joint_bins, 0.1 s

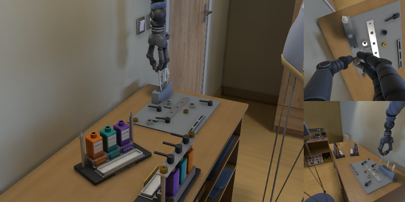R joints 100 78 -119 105 -70 -4 -14, 592 -633 208, 1 -1 -100, -64 77 -1, 8, tips 0 -15 176, 15 15 178, -15 15 178. Torso joints 882. Base. Camera 705 1090 841, -5 -90 -43, -100 5 1

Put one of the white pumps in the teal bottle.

127 122 131 131 126 128 136 0 128 128 128 128 128 128 128 128 128 128 128 128 128
